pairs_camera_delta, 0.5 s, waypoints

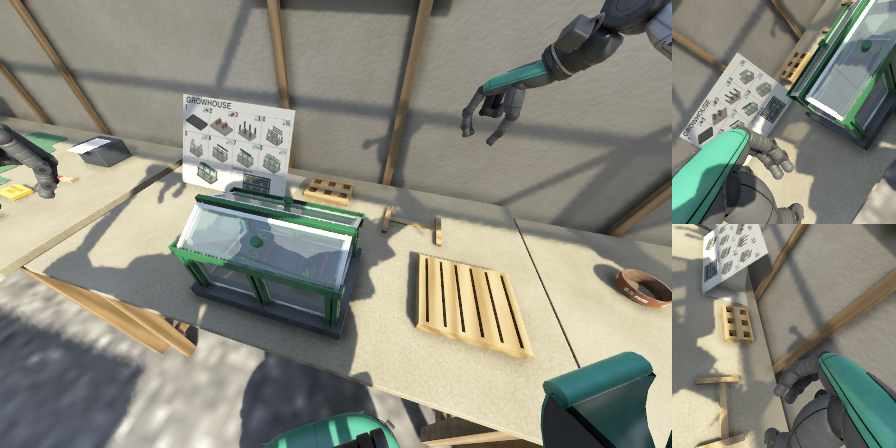R 304 -190 472, -3 72 70, -56 -59 58, 34, tips 14 22 124, 24 71 126, 6 71 125, -10 40 66, -22 39 60. L -434 -40 303, -16 70 69, -57 51 -65, 34, tips 15 -23 124, 23 -71 125, 6 -71 125, -10 -41 65, -22 -39 59. Base. Head -14 37. Camera 495, 3 -72 -69

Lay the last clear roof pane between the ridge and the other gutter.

R: position x=-1 y=+1 z=+0 thumb thumb_x=+0 thumb_y=+0 thumb_z=+0 index index_x=+0 index_y=+0 index_z=+0 middle middle_x=+0 middle_y=+0 middle_z=+0 ring ring_x=+0 ring_y=+0 ring_z=-2 little little_x=+0 little_y=+0 little_z=+0 | L: position x=-70 y=-12 z=-4 rotation rx=+1.2 ry=-10.8 rz=-17.3 grip=+1 thumb thumb_x=+0 thumb_y=+0 thumb_z=+0 index index_x=+1 index_y=+0 index_z=+0 middle middle_x=+0 middle_y=+0 middle_z=+0 ring ring_x=+0 ring_y=+0 ring_z=+0 little little_x=+0 little_y=+0 little_z=+0 | base forward=+0 left=+0 turn_left=+0.0
